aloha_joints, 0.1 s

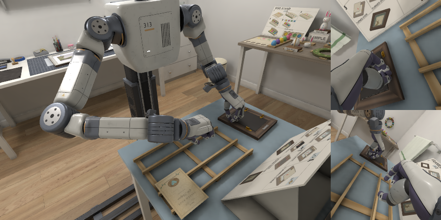R joints 38 44 -50 101 105 -57 -60, 475 -80 109, 1 38 -92, 3 92 38, 18, tips 15 23 124, 15 70 125, 7 43 74, -10 40 66, -21 39 60. L joints 1 28 -32 129 -4 -88 50, 420 170 28, 1 0 -100, -98 -17 -1, 0, tips 14 -40 124, 21 -52 124, 5 -55 125, -13 -49 122, -28 -51 110. Torso joints 725. Base. Camera 813 -448 571, -69 45 -57, 59 80 -7
[0.016, 0.493, -0.556, 2.245, -0.063, -1.534, 0.873, 0.00, 0.014, -0.040, 0.124, 0.021, -0.052, 0.124, 0.005, -0.055, 0.125, -0.013, -0.049, 0.122, -0.028, -0.051, 0.110, 0.663, 0.776, -0.868, 1.754, 1.827, -0.987, -1.049, 0.19, 0.015, 0.023, 0.124, 0.015, 0.070, 0.125, 0.007, 0.043, 0.074, -0.010, 0.040, 0.066, -0.021, 0.039, 0.060, 0.725, 0.000, 0.000, 0.000]

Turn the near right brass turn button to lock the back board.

[0.026, 0.327, -0.562, 2.187, -0.290, -1.731, 1.050, 0.00, 0.020, -0.065, 0.112, 0.020, -0.042, 0.120, 0.005, -0.045, 0.121, -0.013, -0.049, 0.122, -0.028, -0.051, 0.110, 0.665, 0.774, -0.869, 1.752, 1.826, -0.988, -1.049, 0.19, 0.015, 0.023, 0.124, 0.015, 0.070, 0.125, 0.007, 0.043, 0.075, -0.010, 0.040, 0.066, -0.021, 0.039, 0.060, 0.725, 0.000, 0.000, 0.000]
